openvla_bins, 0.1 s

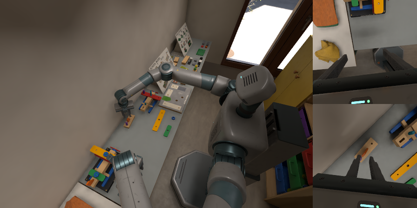R -229 92 1148, -2 55 84, 96 -21 16, 32. L -102 366 681, 0 65 76, 36 -71 60, 128. Base. Camera 1052, 0 -65 -76

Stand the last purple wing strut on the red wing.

126 134 132 129 128 130 63 128 128 128 128 128 128 255 128 128 128
